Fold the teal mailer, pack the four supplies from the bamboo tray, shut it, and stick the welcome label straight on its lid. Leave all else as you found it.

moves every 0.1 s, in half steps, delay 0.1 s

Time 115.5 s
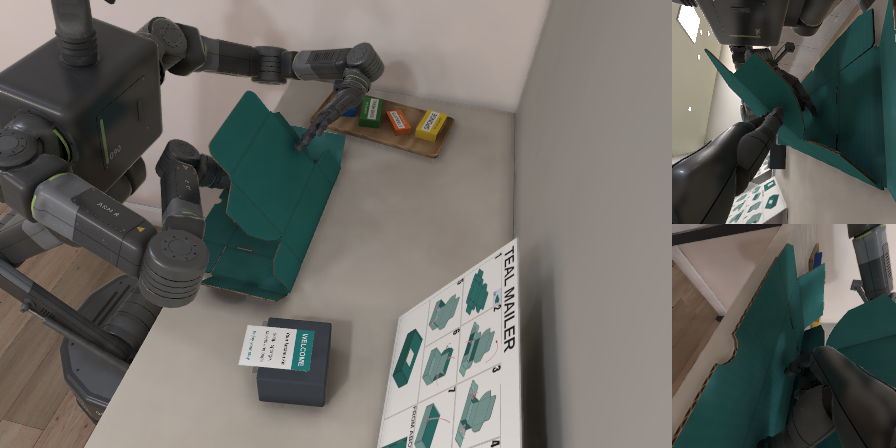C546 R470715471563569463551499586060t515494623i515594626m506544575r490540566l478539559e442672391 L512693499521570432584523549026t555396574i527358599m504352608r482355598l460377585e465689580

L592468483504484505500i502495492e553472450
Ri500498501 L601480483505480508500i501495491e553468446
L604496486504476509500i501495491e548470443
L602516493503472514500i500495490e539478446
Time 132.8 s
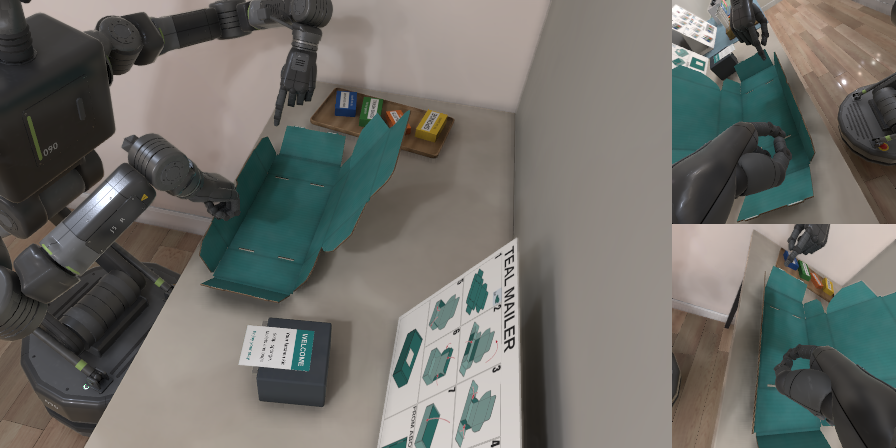C546 R448690436494600494564509577000t533580595i529611621m506540566r490538561l477536560e385668370 L478686531486598517511485598000t532422595i529390622m505460564r490462559l478463554e438664593

R497498498r500500497l501502495
R494500487498496503500t500497501 L495502504503500499500
R490502473498492508500 L492506509504500500500
R485508451495484516500 L489514519511502502500
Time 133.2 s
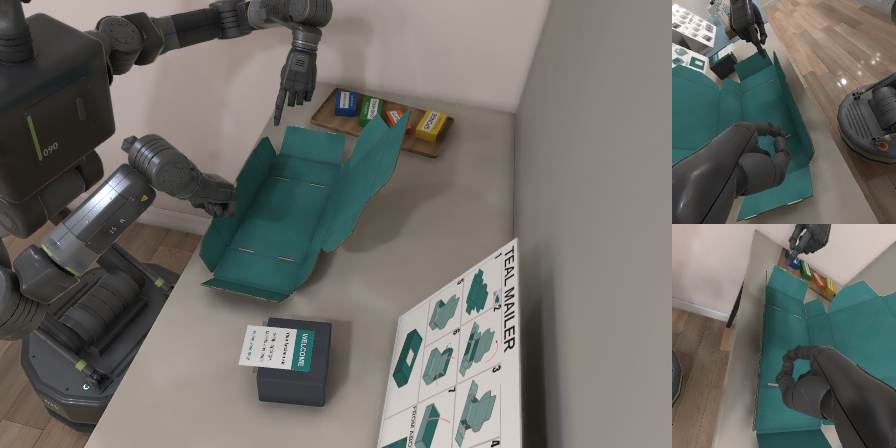C546 R447690434492599493562511578000t533578595i529610621m506540564r490538559l478538555e384668369 L478687532486597518511483598000t532422595i529390622m505460564r490462559l478463554e437664594

R480512432491478523500 L486520527515502502500
R478514417490474529500 L485524533517502503500
R475516413489474531500 L483526536517502503500
R476524420491476527500e496488495 L483532532517502503500
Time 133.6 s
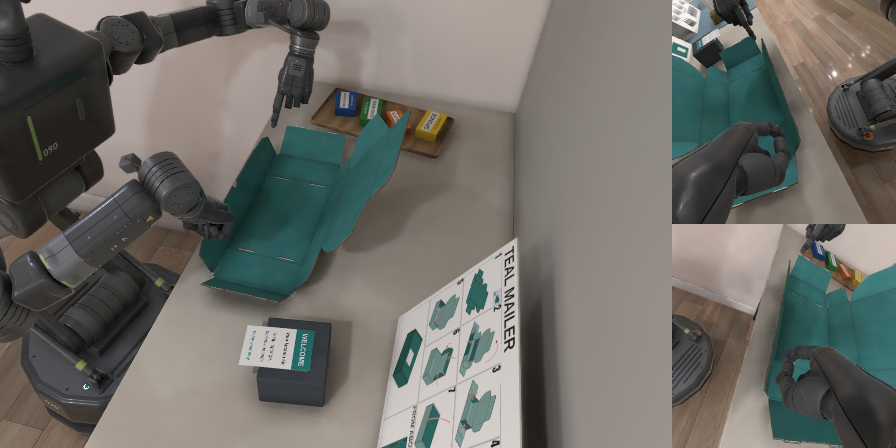C546 R443693420477596485546525585000t533578594i529610621m506540564r490538559l478538555e383666368 L475691538484595528513474596000t532422595i529390622m505460564r490462559l478463554e435662596

R478534431491478523500 L485542528515502502500
R486548454493484515500 L490554517511502502500
R491564476495492509500 L494566510
R499562495 L497562498
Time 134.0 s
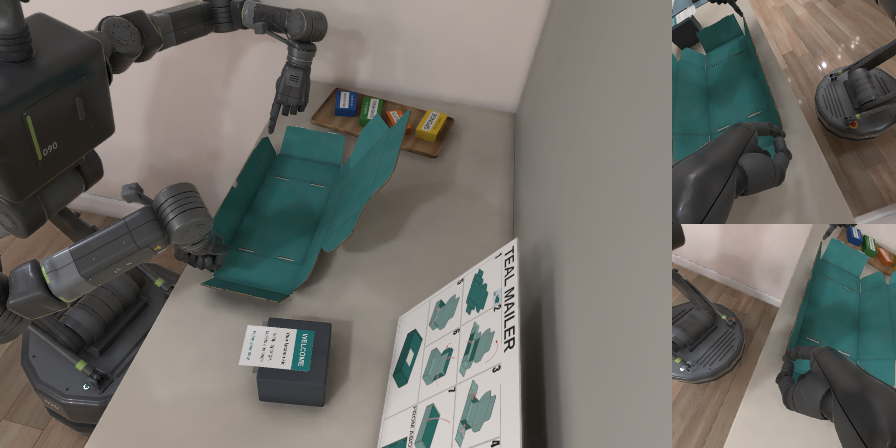C546 R439702409468592477532533589000t533578594i529610621m506540564r490538558l478538555e382668367 L473702543483592535514467593000t532422595i529390622m505460564r490462559l478463554e432661598

R502548504 L498546492
R505524510 L499522486
R505506510 L499506486
R509496508 L504496486
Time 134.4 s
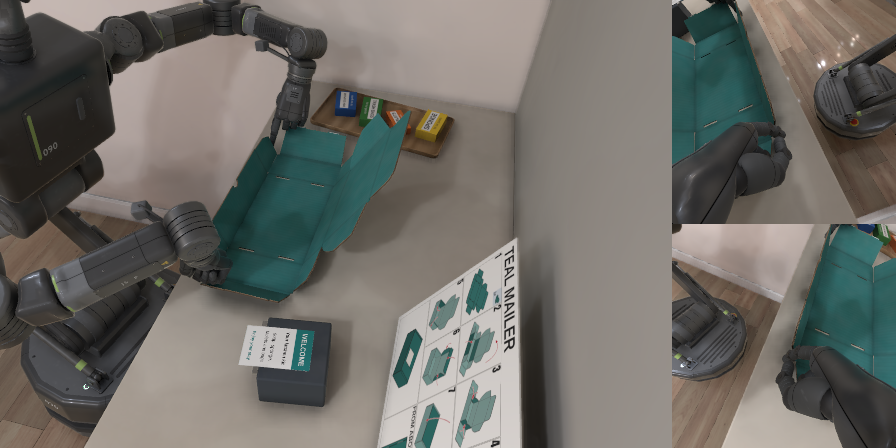C546 R441708410468592477532534588000t533578594i529608622m506540564r490538558l478538555e382671369 L474708541483592536515467593000t532422595i529392622m505460564r490462559l478463554e433663598

R513492505 L508492486i500498499
R520490505i500504499 L516488484
R525488505i500506498 L522486483i500496498
R530486504 L526486480i500494498e527514474
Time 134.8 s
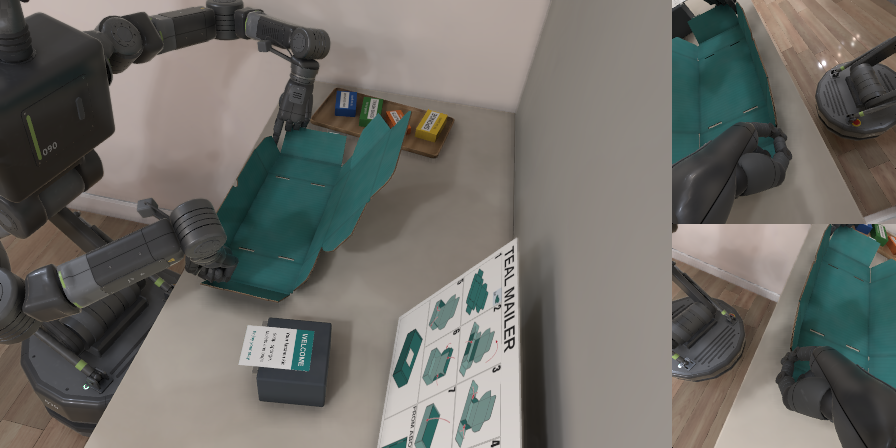C546 R444707411468592477532534588000t533578594i528604624m506540564r490538558l478538555e385670371 L477707539484592535514467593000t532422595i528397623m505460564r490462559l478463554e436666595

R534484506i500506498 L525484478
R537482508i500507497 L527482474
R537482513i500508497 L526482472i501489496
R536484517i501511496 L524484468
